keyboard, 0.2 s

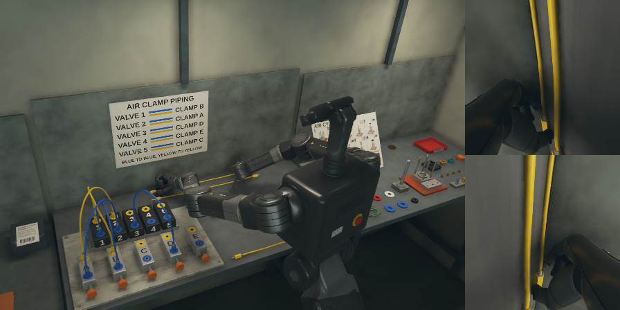R 135 1100 1679, 61 55 56, -66 -2 75, 13, tips 13 27 124, 15 67 126, 6 43 74, -10 40 66, -22 39 59. L -294 1101 1470, -82 55 -13, 17 2 -99, 12, tips 13 -28 124, 15 -68 125, 6 -43 74, -10 -40 66, -21 -39 60. Base. Camera 1110, 3 52 86, 100 -5 0

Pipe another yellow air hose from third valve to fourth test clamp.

R> thumb 1 0 1 L> index 1 1 0
